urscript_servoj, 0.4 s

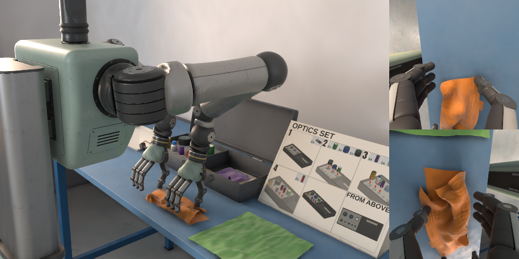R joints 97 15 -124 108 -56 14 4, 367 -55 33, -29 2 -96, -95 5 29, 84, tips 0 -56 144, 23 46 147, 0 46 147, -23 46 146. L joints 94 28 -120 110 -66 11 -14, 375 140 32, -30 2 -95, 95 -6 -30, 77, tips 0 49 145, 23 -46 147, 0 -46 147, -23 -45 147. Torso joints 796. Base. Camera -415 -899 647, 66 69 -30, 72 -69 2
servoj([1.6967, 0.2581, -2.1587, 1.8844, -0.9800, 0.2467, 0.0624]) # right
rq_move(85) # right
set_thumb([0.000, -0.056, 0.144]) # right
set_index([0.023, 0.046, 0.147]) # right
set_middle([0.000, 0.046, 0.147]) # right
set_ring([-0.023, 0.046, 0.146]) # right
servoj([1.6407, 0.4830, -2.1007, 1.9251, -1.1474, 0.1844, -0.2397]) # left
rq_move(99) # left
set_thumb([0.000, 0.049, 0.145]) # left
set_index([0.023, -0.046, 0.147]) # left
set_middle([0.000, -0.046, 0.147]) # left
set_ring([-0.023, -0.045, 0.147]) # left
set_torso([0.796])
set_base([0.000, 0.000, 0.0000])

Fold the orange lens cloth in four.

servoj([1.6710, 0.2699, -2.1478, 1.9766, -0.9788, 0.1970, 0.1330]) # right
rq_move(102) # right
set_thumb([0.000, -0.046, 0.145]) # right
set_ring([-0.023, 0.047, 0.146]) # right
servoj([1.6261, 0.5091, -2.1095, 2.0281, -1.1365, 0.1405, -0.1705]) # left
rq_move(103) # left
set_thumb([0.000, 0.047, 0.145]) # left
set_ring([-0.023, -0.046, 0.147]) # left
set_base([0.000, 0.000, -0.0004])
